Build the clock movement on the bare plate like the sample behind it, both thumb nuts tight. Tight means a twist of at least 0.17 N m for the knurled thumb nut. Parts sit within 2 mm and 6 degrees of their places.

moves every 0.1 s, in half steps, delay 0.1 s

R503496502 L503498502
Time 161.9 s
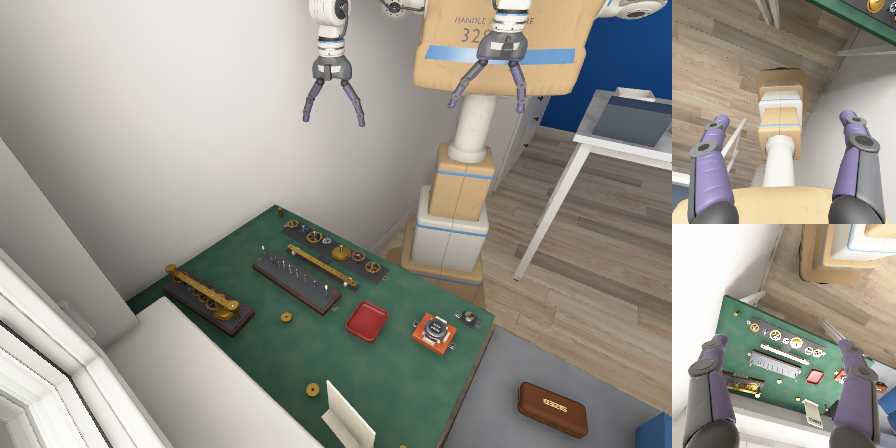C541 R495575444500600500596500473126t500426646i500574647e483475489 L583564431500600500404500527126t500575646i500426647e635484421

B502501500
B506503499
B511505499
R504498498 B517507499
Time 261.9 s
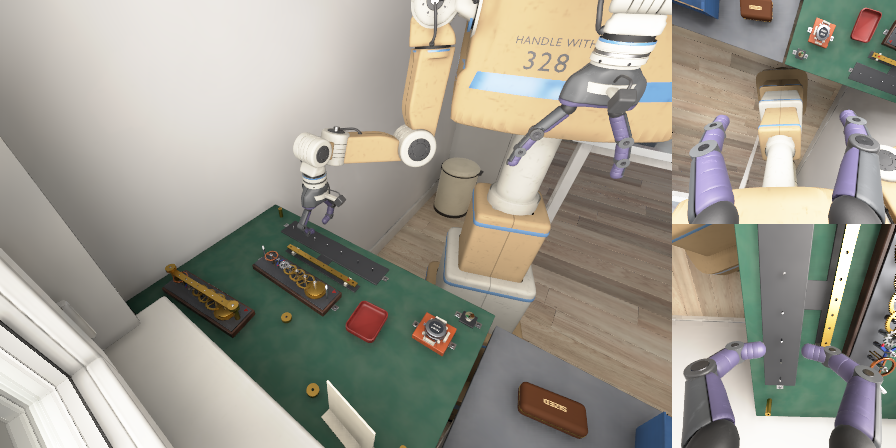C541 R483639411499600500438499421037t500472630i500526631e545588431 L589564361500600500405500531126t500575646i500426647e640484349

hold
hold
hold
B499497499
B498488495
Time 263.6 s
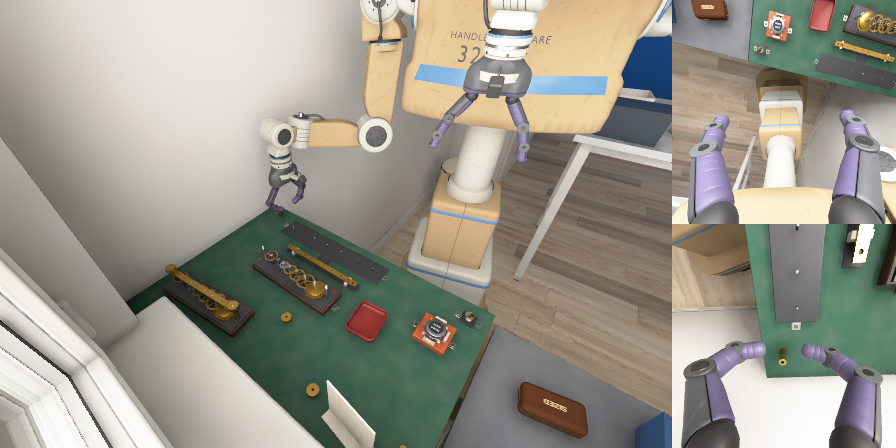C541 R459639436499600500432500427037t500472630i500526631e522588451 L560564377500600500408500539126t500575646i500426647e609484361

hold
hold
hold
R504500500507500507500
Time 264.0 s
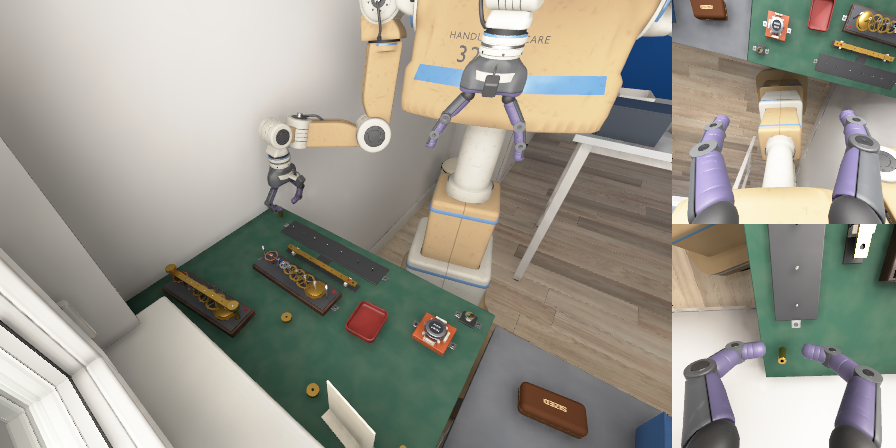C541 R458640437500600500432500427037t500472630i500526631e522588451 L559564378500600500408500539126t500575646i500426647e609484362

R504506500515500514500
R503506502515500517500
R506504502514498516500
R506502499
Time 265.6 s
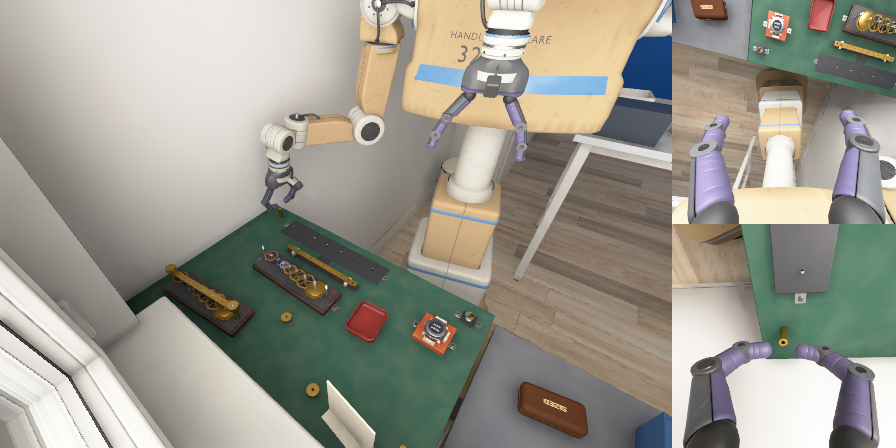C541 R451642443488599511432500426024t500479630i500519631e517588465 L559564378500600500408500539126t500575646i500426647e609484362

R500522504t500502498i500494497
R502518501t500500499i500498499
R504510500t500503499i500496498
Rt500501501i500503501
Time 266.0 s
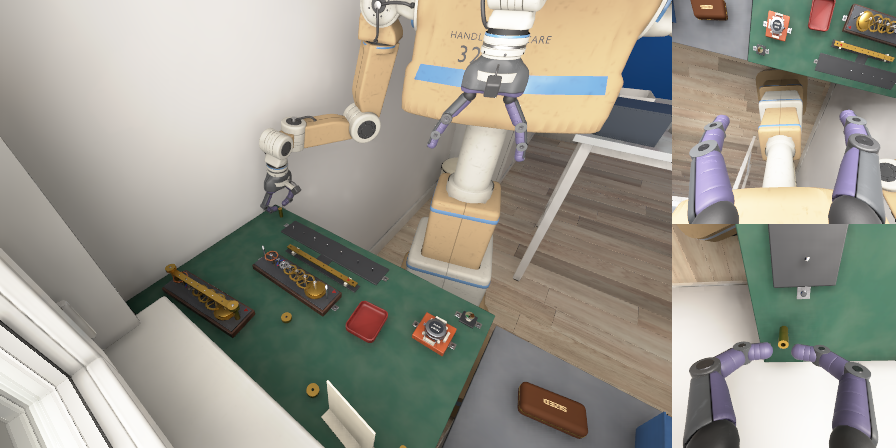C541 R450647444487598512432500426019t500480629i500516629e515588469 L559564378500600500408500539126t500575646i500426647e609484362

Ri500503502
Rt500500501
R502498501
hold
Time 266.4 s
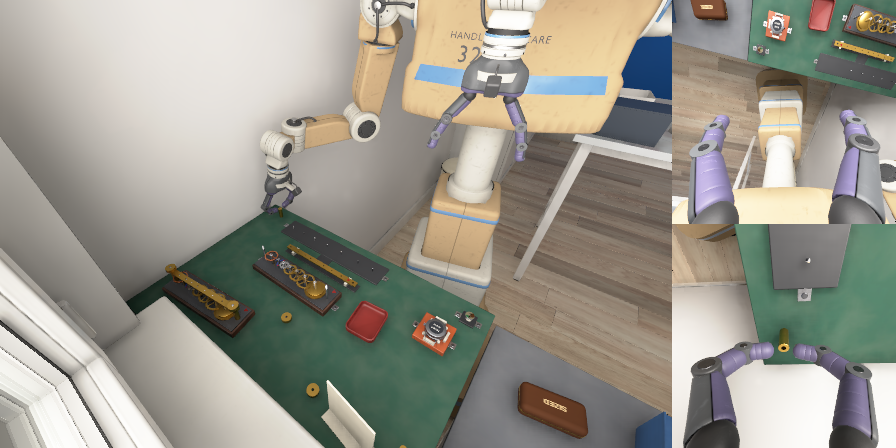C541 R450648444487598512432500426020t500481630i500517630e515588469 L559564378500600500408500539126t500575646i500426647e609484362

Rt500506500i500495500
hold
R503496499i500495500
Rt500503500i500495500
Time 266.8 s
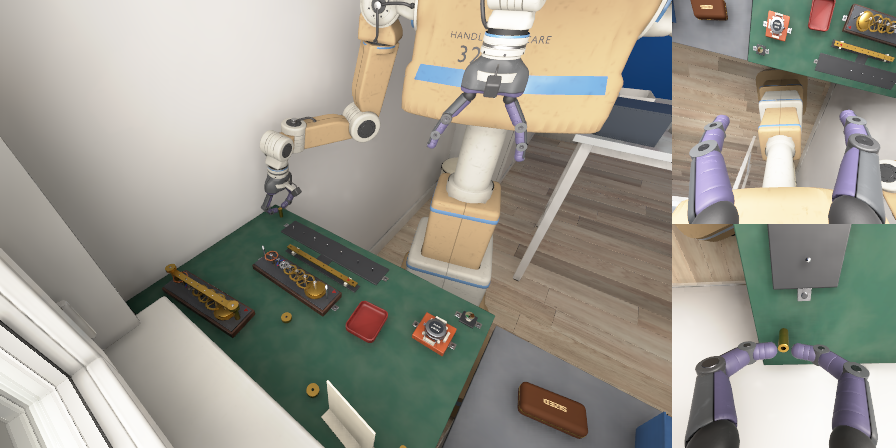C541 R450648444487599512432500426015t500484630i500516631e515588469 L559564378500600500408500539126t500575646i500426647e609484362

Ri500495500
Rt500499500i500499499
Rt500500498i500496497
Rt500502498
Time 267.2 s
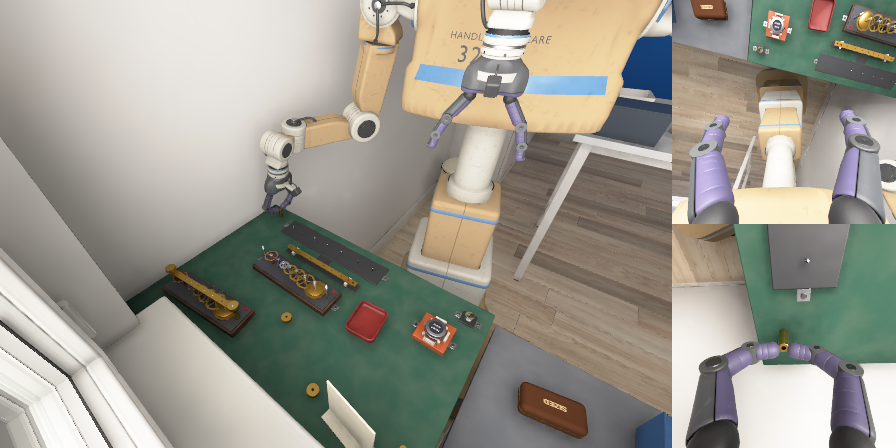C541 R450648444487598512432500426008t500487630i500511631e515588469 L559564378500600500408500539126t500575646i500426647e609484362

Rt500504498i500495498
Rt500503499i500496499
hold
hold
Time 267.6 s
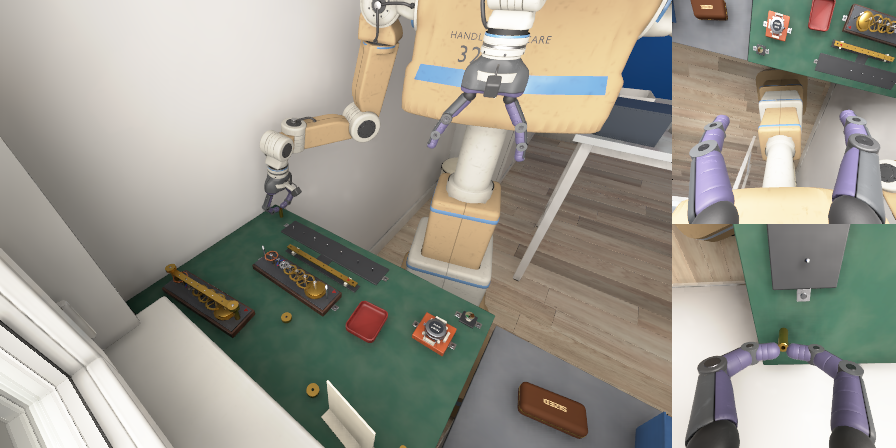C541 R450648444487598512432500426006t500487629i500510630e515588469 L559564378500600500408500539126t500575646i500426647e609484362

Ri500496498
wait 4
R503492502
R504486500
R508480495
R511476490i500497499
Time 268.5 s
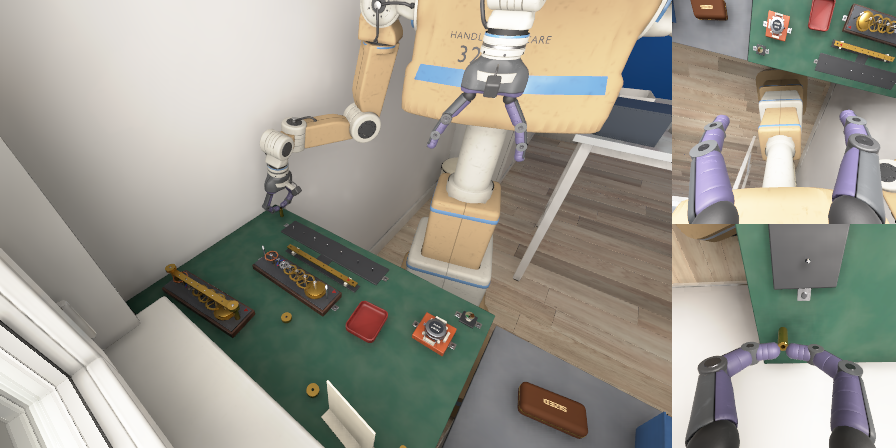C541 R450647444487599511432500426006t500488629i500510630e515588468 L559564378500600500408500539126t500575646i500426647e609484362

R521474482i500498499
R530476476
R534484472t500502500
R532486473
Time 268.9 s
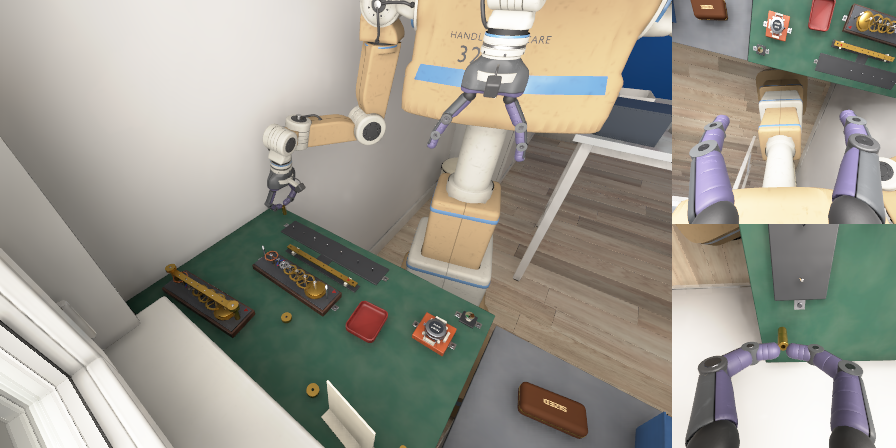C541 R454642440487598511433500426006t500488629i500510630e519588465 L559564378500600500408500539126t500575646i500426647e609484362

R521486482
R510482492
R501470491500498500500
R495460478
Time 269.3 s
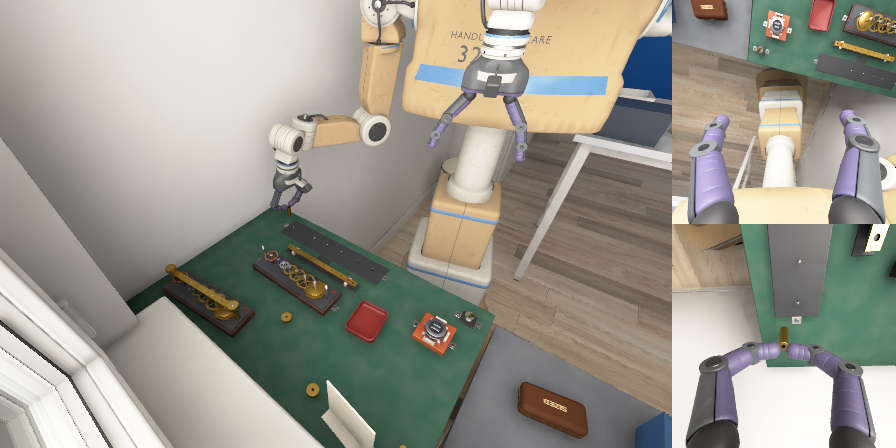C541 R458640436487598512433500426005t500488630i500510630e522589464 L559564378500600500408500539126t500575646i500426647e609484362

R490454456500496500500
R484454435501494498500
R479466418499492497500
R475478406498492499500
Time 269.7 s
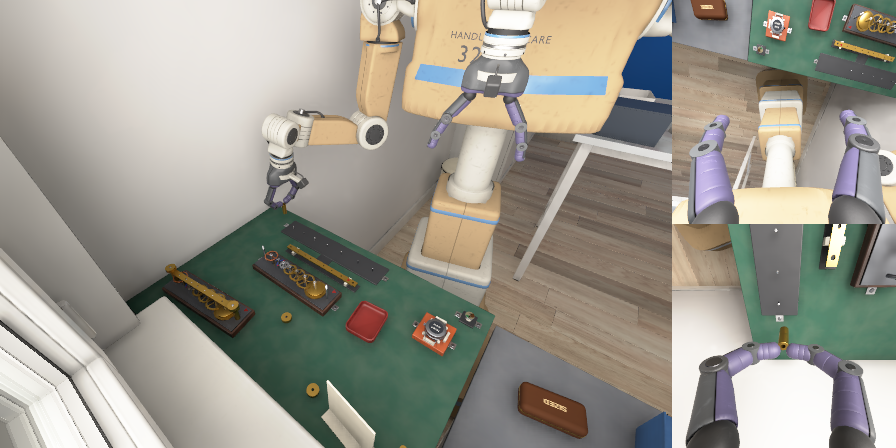C541 R456631427487599511435500424005t500488630i500510630e517588455 L559564378500600500408500539126t500575646i500426647e609484362

R474488400498492499500
R476494404498492499500
R480494413497494501500t500502498i500497499
R484496425497494501500t500503498i500496499
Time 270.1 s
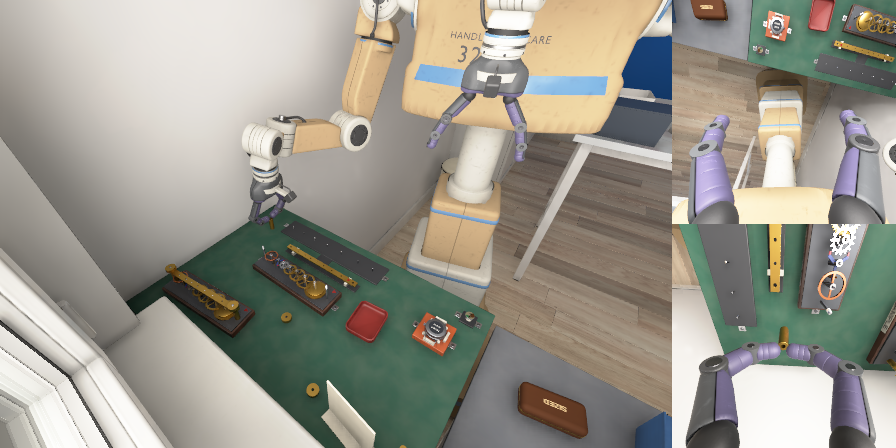C541 R450628406488599511440501420005t500488630i500510630e504583445 L559564378500600500408500539126t500575646i500426647e609484362

R488500448497494501500
R494504468t500503498i500494497
R499504487498498499500
R502502497i500495497
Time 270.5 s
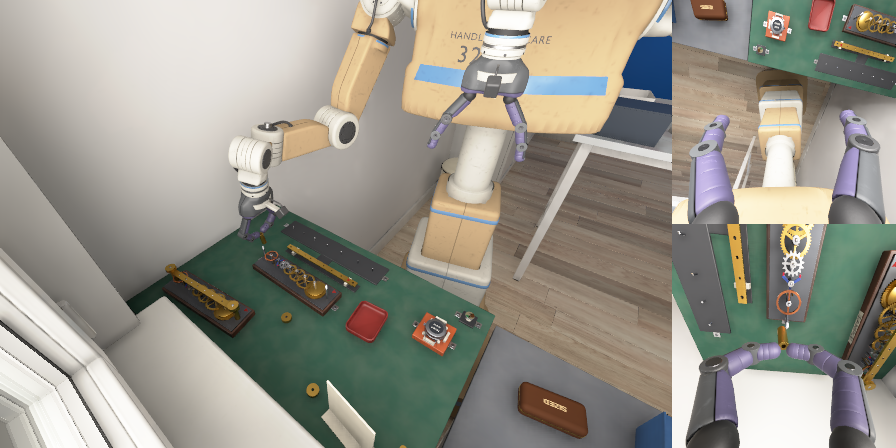C541 R447629393487599510443501418005t500488630i500510631e497578439 L559564378500600500408500539126t500575646i500426647e609484362

R503500502t500502499i500496498
hold
hold
R504496500499500502500
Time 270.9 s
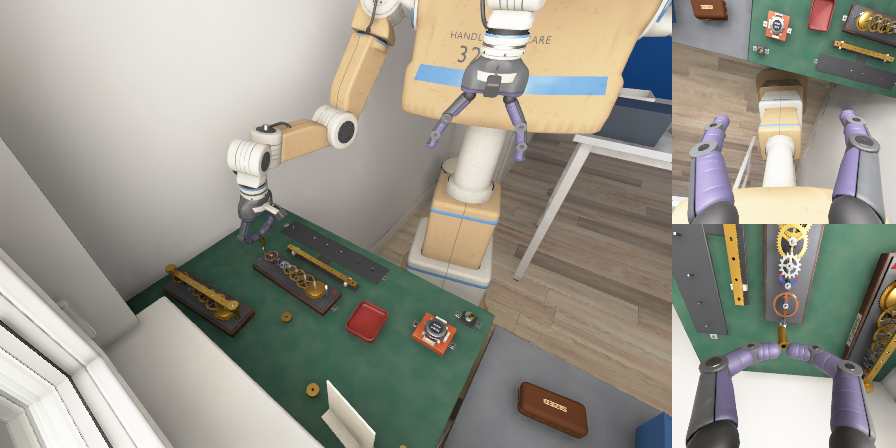C541 R447630393488599509443501418005t500488630i500510631e496578438 L559564378500600500408500539126t500575646i500426647e609484362

R502496501
R498496499 L503498502
hold
R502496501
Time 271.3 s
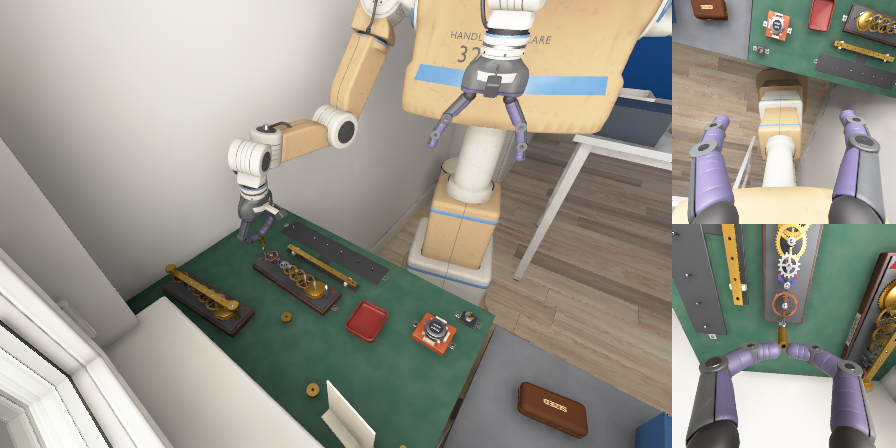C541 R447630392487599509443500418005t500488630i500510631e496578439 L559564378500600500408500539126t500575646i500426647e609484362

R503498502
R503500502
R503502502
R503502502
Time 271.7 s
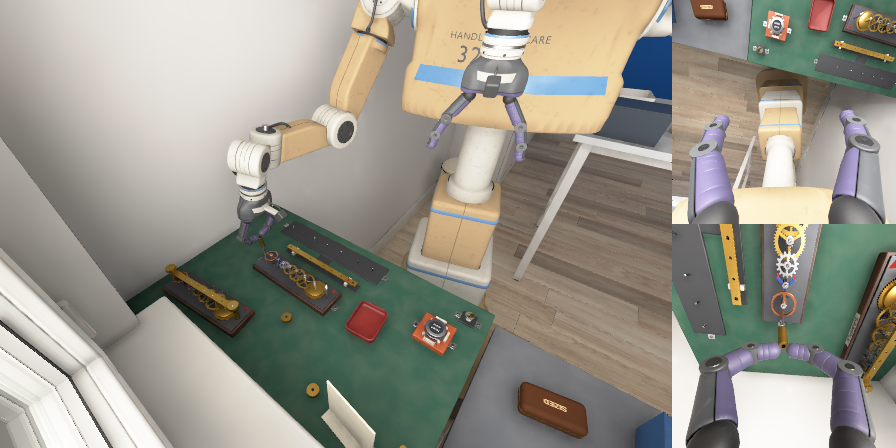C541 R446630392487599509443500418005t500488630i500510631e496578439 L559564378500600500408500539126t500575646i500426647e609484362

R503502502
R502502501
R503504502
R503504502
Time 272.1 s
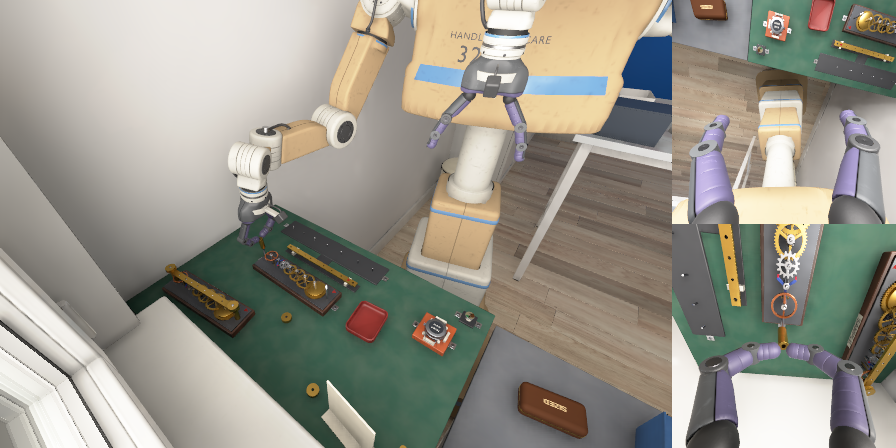C541 R446631392487599509443500418005t500488630i500510631e496578439 L559564378500600500408500539126t500575646i500426647e609484362

R505506503
R505506503
R503508502
R503508502
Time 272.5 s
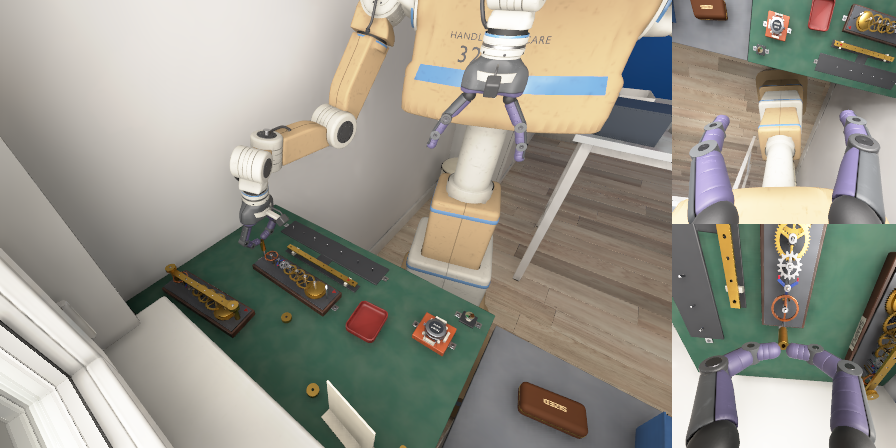C541 R447634393487599509443500418005t500488630i500510631e496578440 L559564378500600500408500539126t500575646i500426647e609484362

R503506502
R503506502
R503508502
R503508502
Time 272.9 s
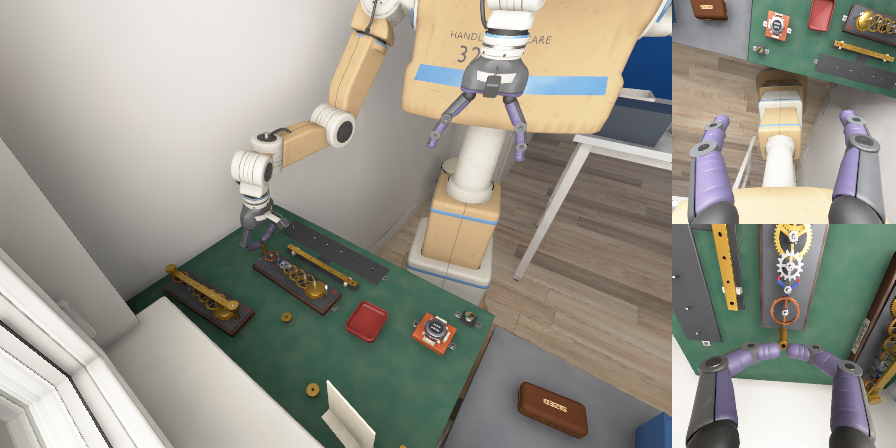C541 R447636393487599509443500418005t500488630i500510631e495578440 L559564378500600500408500539126t500575646i500426647e609484362

R502508501
R502506501
R503506502
R503506502
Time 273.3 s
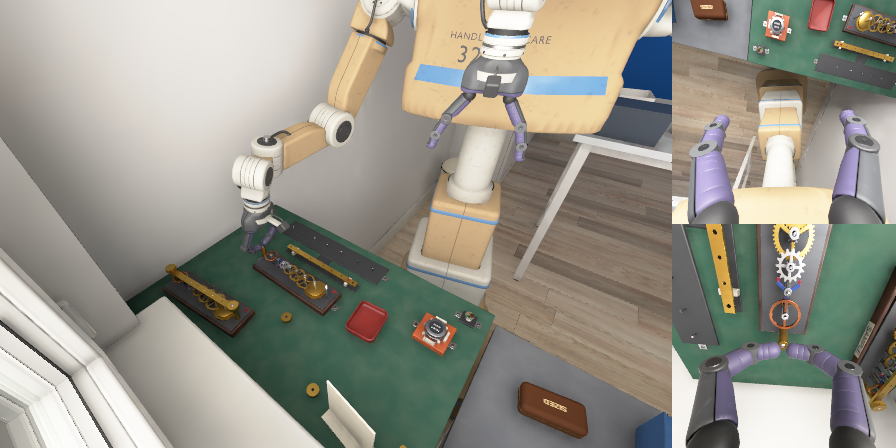C541 R447639393487599509443500418005t500488630i500510631e494578441 L559564378500600500408500539126t500575646i500426647e609484362

R502508501
R502508501
R503506502
R503506502
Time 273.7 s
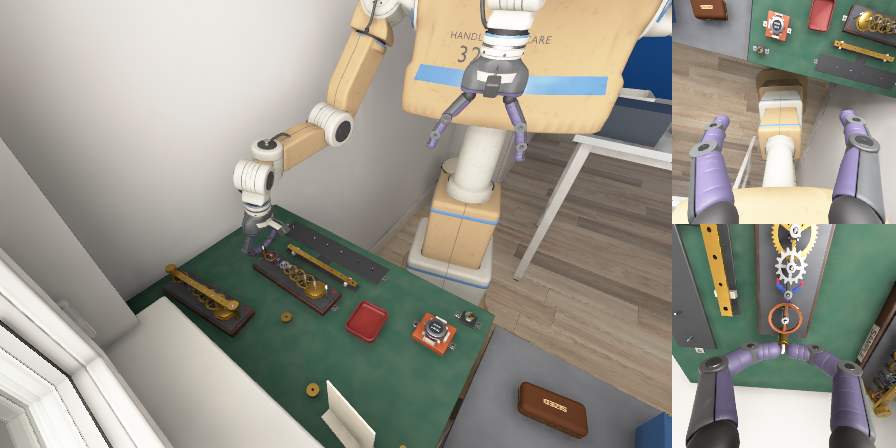C541 R447641393487599509443500418005t500488630i500510631e494578441 L559564378500600500408500539126t500575646i500426647e609484362

hold
R503496502
hold
hold
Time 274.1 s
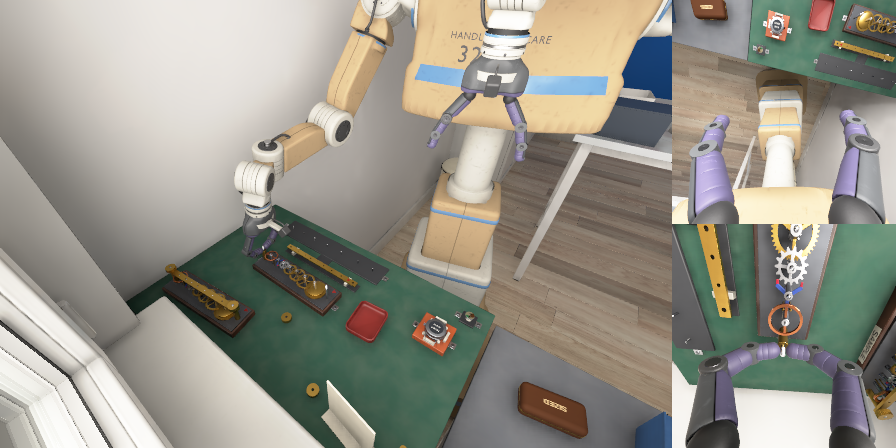C541 R447642393487599509443500418005t500488630i500510631e494578441 L559564378500600500408500539126t500575646i500426647e609484362

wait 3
Ri500497499
Rt500501500i500499500
Rt500499500i500501500
R502496501t500497500i500503500
Rt500495500i500505500
Rt500495500i500508500
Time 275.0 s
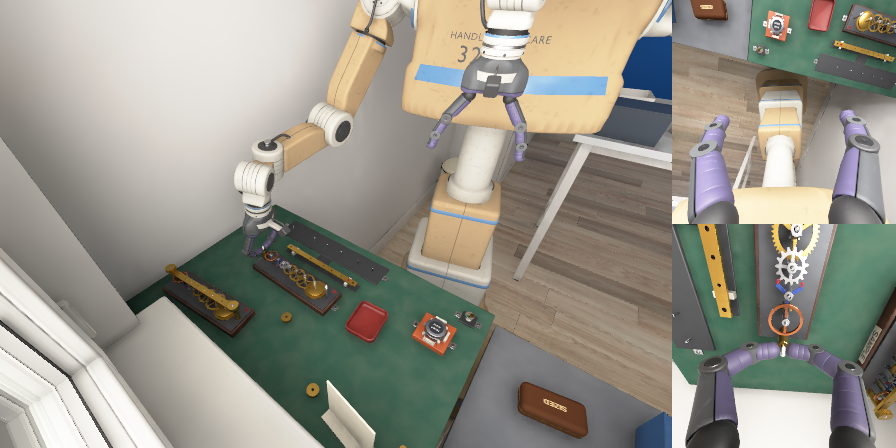C541 R447642393487599509443500418007t500487630i500511631e494578441 L559564378500600500408500539126t500575646i500426647e609484362

Ri500506500
hold
hold
hold
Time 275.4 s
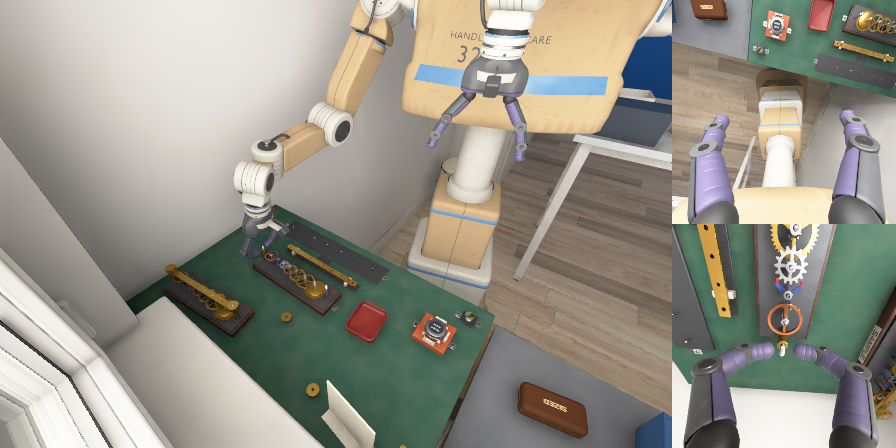C541 R447642393487599509443500418020t500482630i500518631e494578441 L559564378500600500408500539126t500575646i500426647e609484362

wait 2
R503494502
R503488502
R503482502
R503468499
R503452499
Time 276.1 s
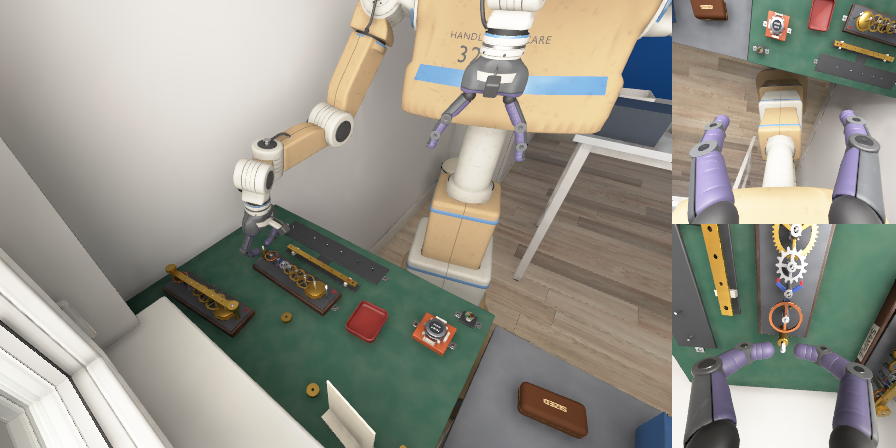C541 R447640393487599509443500418020t500482630i500518631e494578441 L559564378500600500408500539126t500575646i500426647e609484362

R503442502
R503438502
R502442501
R503454499
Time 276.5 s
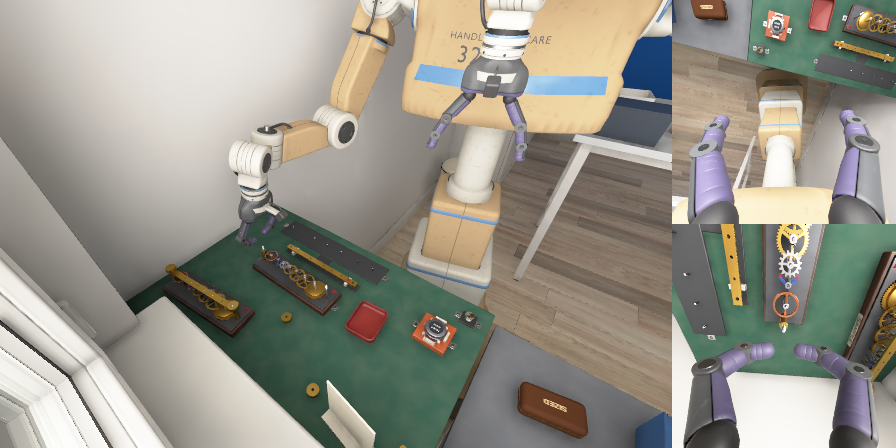C541 R447629393487599509443500418020t500482630i500518631e497578439 L559564378500600500408500539126t500575646i500426647e609484362

R502466501
R503478502
hold
hold
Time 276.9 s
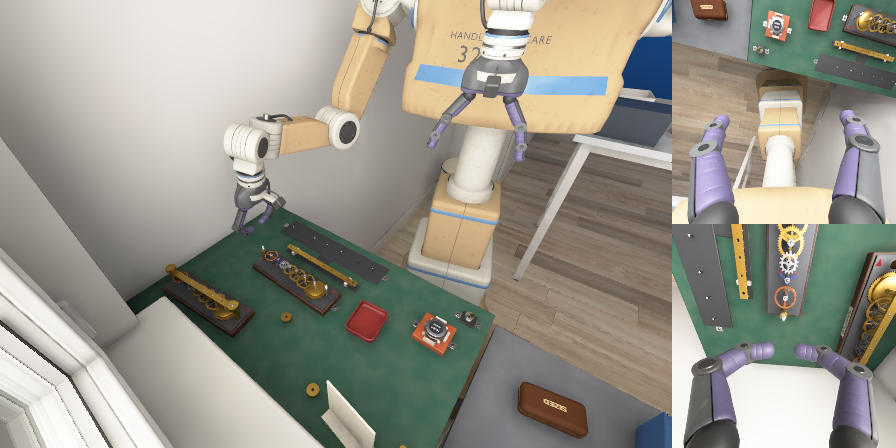C541 R447622393487599509443500418020t500482630i500518631e498578436 L559564378500600500408500539126t500575646i500426647e609484362

hold
hold
B500499504
B500497512
B501494522
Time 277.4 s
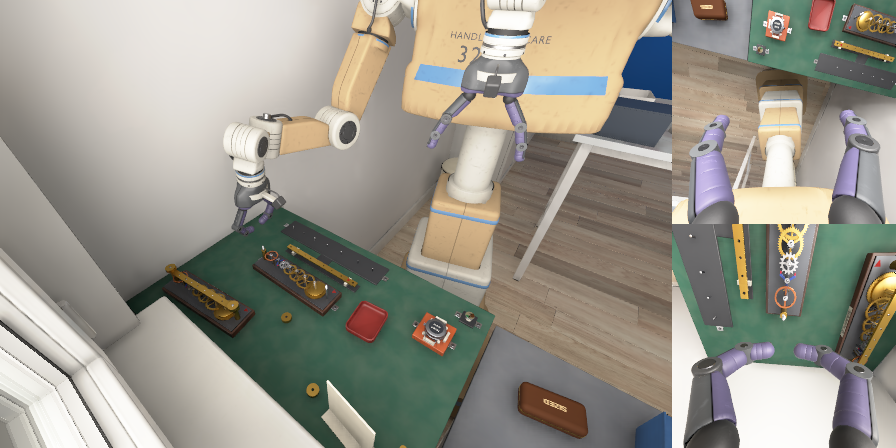C541 R447622392487599509443500418020t500482630i500518631e497578436 L559564378500600500408500538126t500575646i500426647e609484362

R502496501 B501492532
B501490541
B501487550
B502485557
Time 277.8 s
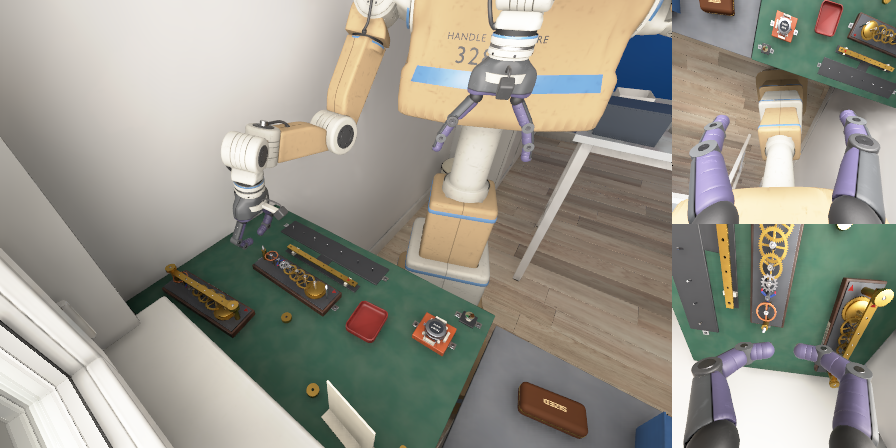C541 R448622382487599508450500414020t500482630i500518631e495577428 L561564376500600500405500531126t500575646i500426647e613484365

B502483564
B502482570
B503481574
B503480578
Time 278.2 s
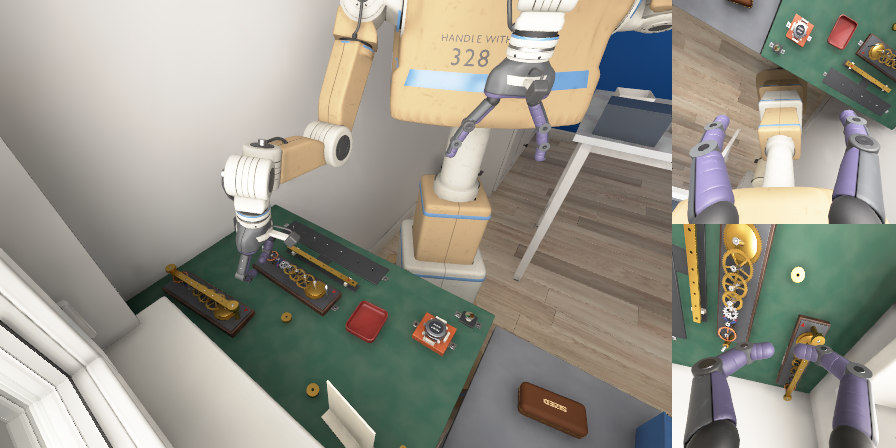C541 R454622359485599506466500406020t500482630i500518631e492577411 L566564373500600500401500514126t500575646i500426647e620484372

B503480579
B503479580
B503479580
B503480577
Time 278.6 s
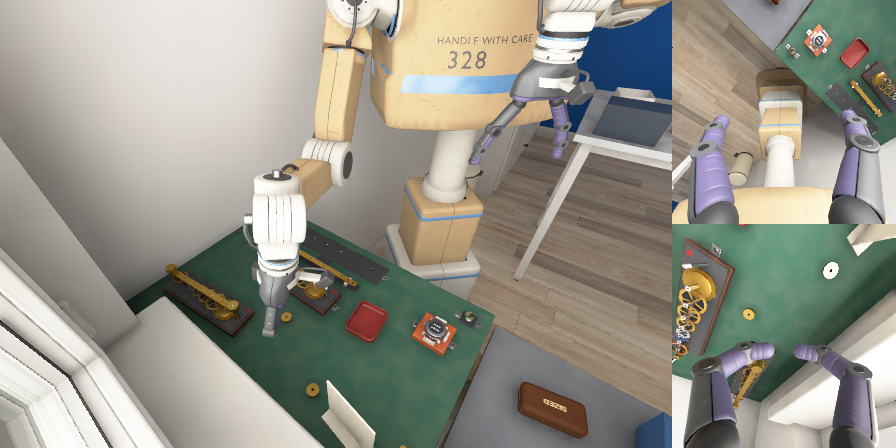C541 R469622330484599502489500401020t500482630i500518631e493577390 L575564370500600500401500490126t500575646i500426647e627484382

B503481575
B503482571
B502483563
B502485558
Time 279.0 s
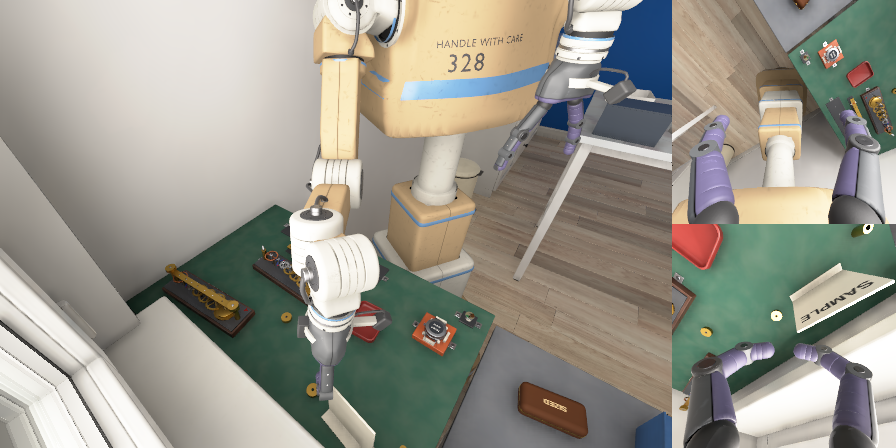C541 R491622304484599498515500401020t500482630i500518631e499577370 L583564370500600500406500465126t500575646i500426647e631484393

B502487550
B501489540
B500492531
B500495522
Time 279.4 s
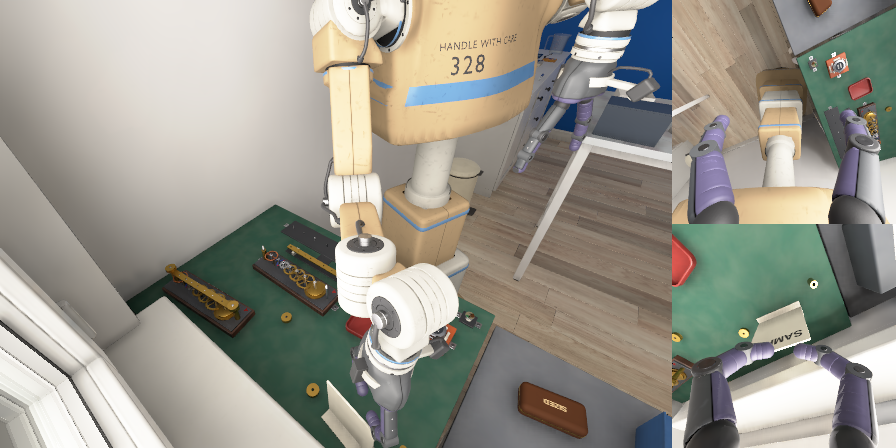C541 R508622291485599496530500404020t500482630i500518631e505578358 L589564370500600500413500451126t500575646i500426647e632484400

B501497512
hold
hold
hold
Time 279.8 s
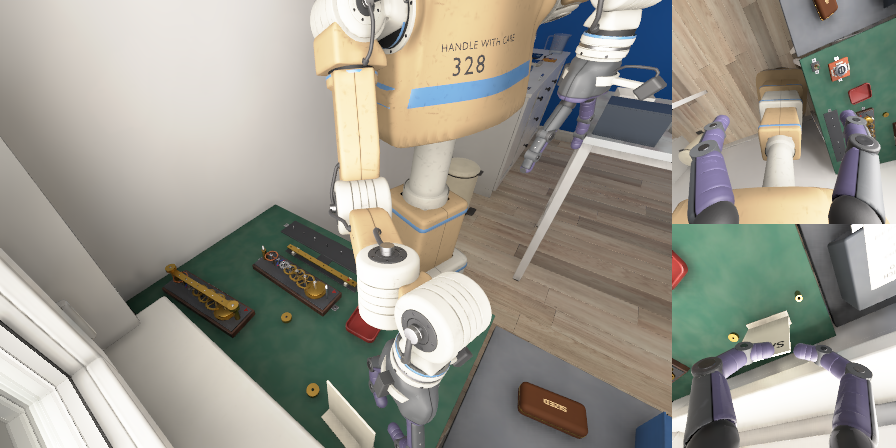C541 R513622288485599495534500406020t500482630i500518631e507578355 L590564371500600500415500447126t500575646i500426647e632484403

hold
hold
hold
R503504502501504498500
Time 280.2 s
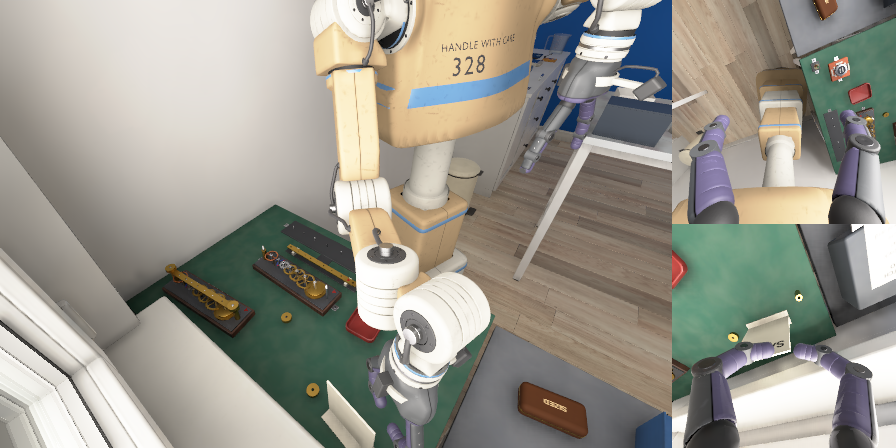C541 R513622288485599495534500406020t500482630i500518631e507578355 L590564371500600500415500447126t500575646i500426647e632484403

R506512502499508497500
R510528499500516496500
R514542500501522491500
R518550497501524487500
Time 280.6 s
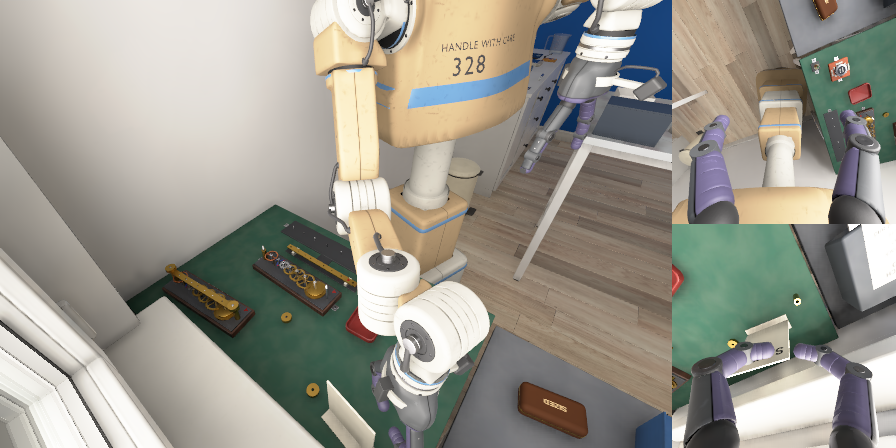C541 R514626288487599497527500404020t500482630i500518631e506577354 L590564371500600500415500447126t500575646i500426647e632484403

R521554497501524487500
R521548497500524488500
R517536499499522490500
R513522499498518492500
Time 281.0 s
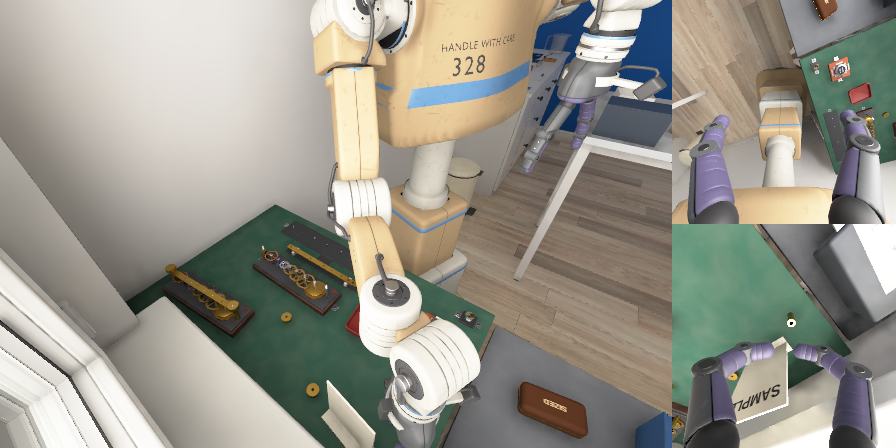C541 R518638287495600501510501400020t500482630i500518631e506576353 L590564371500600500415500447126t500575646i500426647e632484403

R509512501497512493500
hold
hold
hold
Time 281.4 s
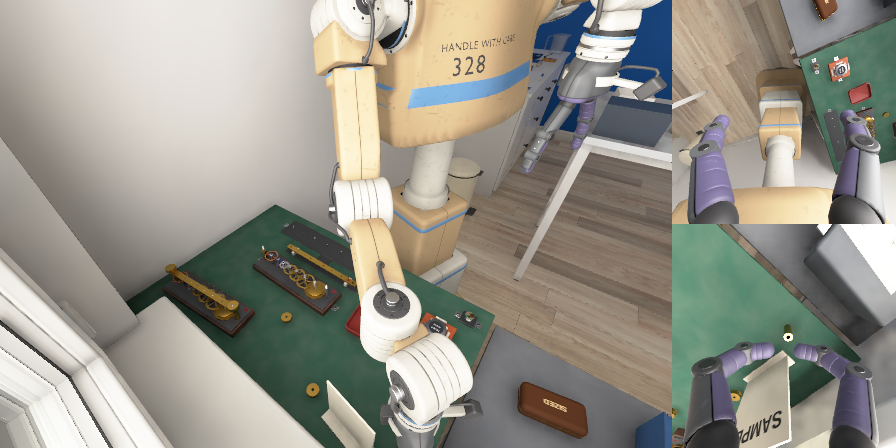C541 R520642286500600500500500400020t500482630i500518631e507576353 L590564371500600500415500447126t500575646i500426647e632484403

R500502500
R502510497
R502516497
R503520499
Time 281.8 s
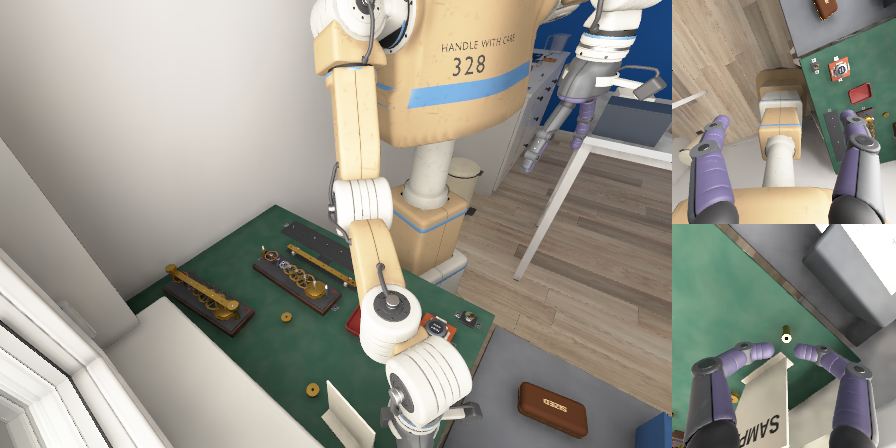C541 R521643286500600500500500400020t500482630i500518631e506575352 L590564371500600500415500447126t500575646i500426647e632484403

R502516501
R502508501499500502500
R501502503
hold
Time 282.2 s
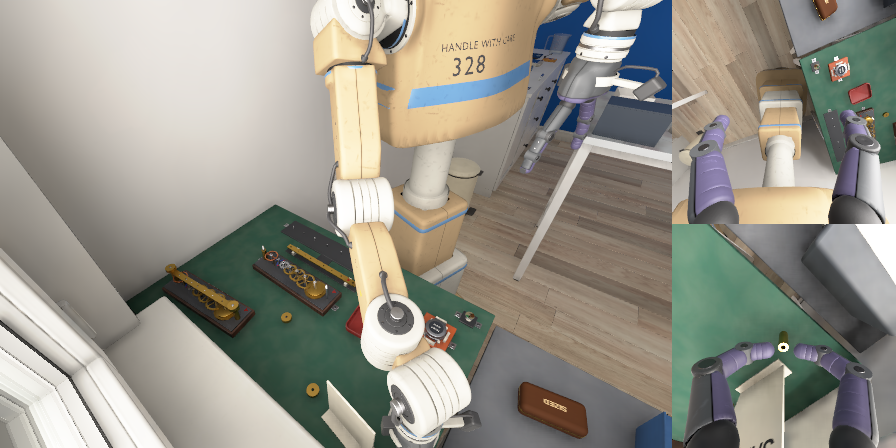C541 R521648285500600500500500400020t500482630i500518631e506574350 L590564371500600500415500447126t500575646i500426647e632484403

hold
hold
Rt500506500i500495500
R502496504
Rt500505500i500495500
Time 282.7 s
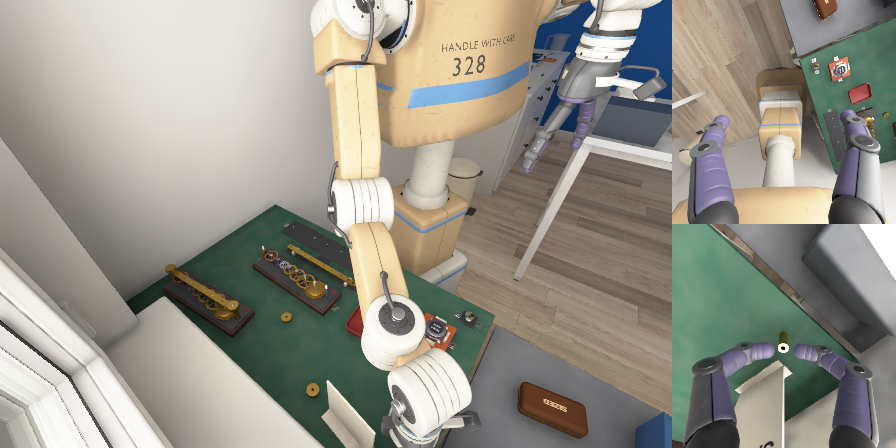C541 R521648285499600500500500400020t500482630i500518631e506574350 L590564371500600500415500447126t500575646i500426647e632484403

Rt500503500i500495500
Rt500503500i500495500
Rt500499499i500498498
Rt500501497i500495496
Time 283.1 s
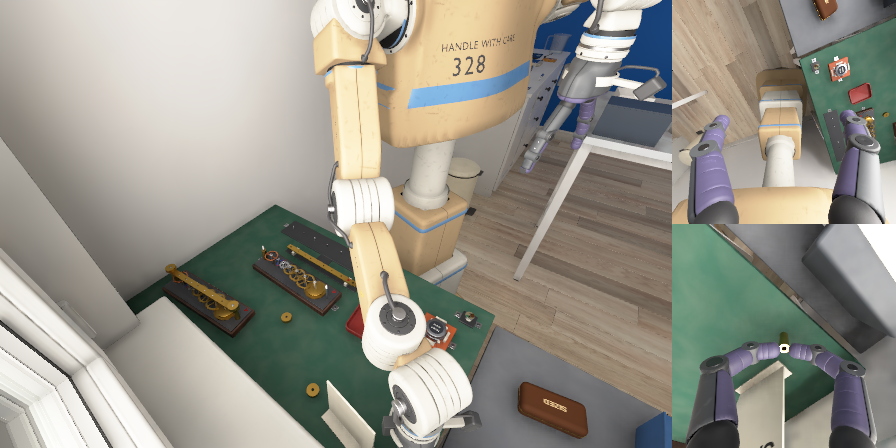C541 R521648285499600500500500400008t500488630i500513631e506574350 L590564371500600500415500447126t500575646i500426647e632484403

hold
Rt500503498i500495498
Rt500503499i500496499
hold
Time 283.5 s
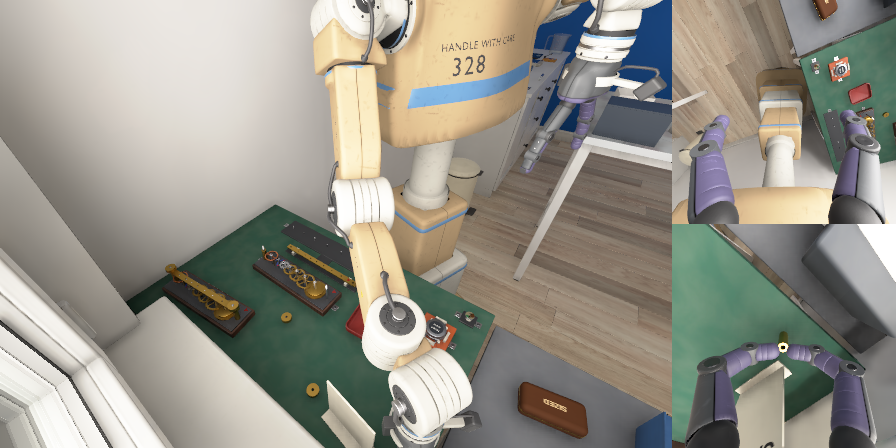C541 R521648285499600500500500400007t500487629i500510629e506574350 L590564371500600500415500447126t500575646i500426647e632484403

hold
Rt500503499
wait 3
R501494503
R501488503
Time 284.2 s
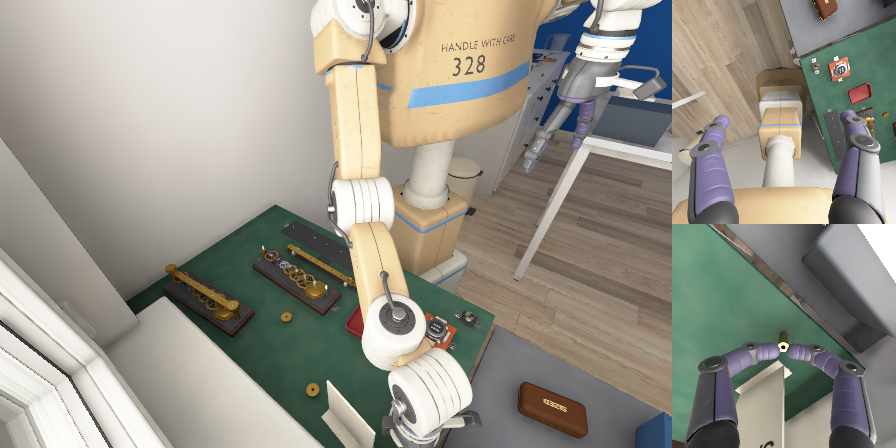C541 R521648285499600500500500400006t500488629i500511630e506574350 L590564371500600500415500447126t500575646i500426647e632484403

R502476508
R502462515
R502454527
R502454544
